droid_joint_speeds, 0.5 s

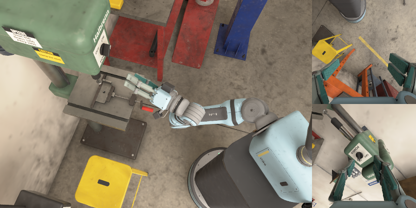R joints 55 28 133 -39 -109 51, 388 -484 1389, 48 -88 0, 62 34 70, 51. L joints 102 0 12 0 -114 0, 552 213 1214, 0 0 -100, 0 100 0, 120. Torso joints 418. Camera 508 -101 2156, -17 -33 -93, -88 47 0

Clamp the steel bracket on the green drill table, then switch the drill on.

[0.01, -0.03, 0.00, -0.02, 0.01, -0.02, 0.57, 0.04, 0.01, -0.08, 0.00, 0.05, -0.01, 0.00, 0.000]
